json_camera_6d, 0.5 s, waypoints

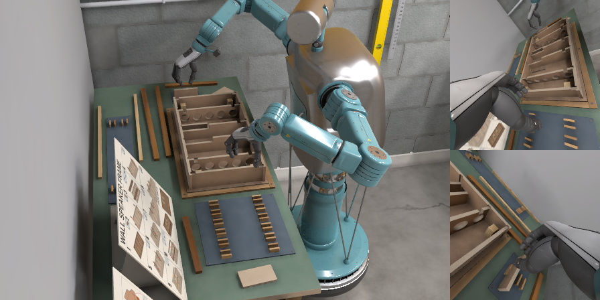R -153 -268 2154, -2 79 61, -95 17 -24, 20, tips 15 30 124, 21 64 125, 4 64 126. L 60 23 1653, -1 79 61, 77 39 -50, 66, tips 15 -7 125, 21 -87 126, 4 -87 125. Base. Camera 1197, 1 -79 -61
{"right": {"position": [-0.153, -0.268, 2.154], "rotation": [0.298, 0.589, -0.751, -0.955, 0.171, -0.244], "gripper": 0.020, "thumb": [0.015, 0.030, 0.124], "index": [0.021, 0.064, 0.125], "middle": [0.004, 0.064, 0.126]}, "left": {"position": [0.060, 0.023, 1.653], "rotation": [0.637, -0.465, 0.614, 0.771, 0.393, -0.502], "gripper": 0.066, "thumb": [0.015, -0.007, 0.125], "index": [0.021, -0.087, 0.126], "middle": [0.004, -0.087, 0.125]}, "base": [0.000, 0.000, 0.000]}

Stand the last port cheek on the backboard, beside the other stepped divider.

{"right": {"position": [-0.155, -0.273, 2.166], "rotation": [0.777, 0.392, -0.492, -0.629, 0.475, -0.615], "gripper": 0.020, "thumb": [0.016, 0.030, 0.124], "index": [0.021, 0.064, 0.125], "middle": [0.004, 0.064, 0.126]}, "left": {"position": [0.060, 0.024, 1.653], "rotation": [0.637, -0.465, 0.615, 0.771, 0.393, -0.502], "gripper": 0.066, "thumb": [0.015, -0.007, 0.125], "index": [0.021, -0.087, 0.126], "middle": [0.004, -0.088, 0.125]}, "base": [0.000, 0.000, 0.000]}
